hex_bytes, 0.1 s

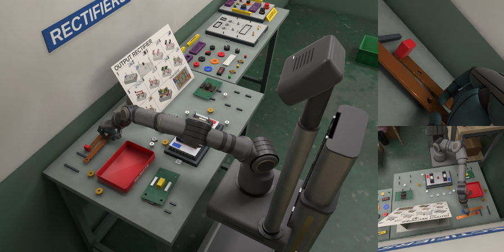R -345 1023 948, -13 99 1, -90 -12 41, 7, tips 15 24 90, 15 52 92, 5 37 55. Base. Camera 1032, 0 71 71, 100 0 0

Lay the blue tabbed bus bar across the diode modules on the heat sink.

80981E74C800800800FFF800800800800800800800800800800800800
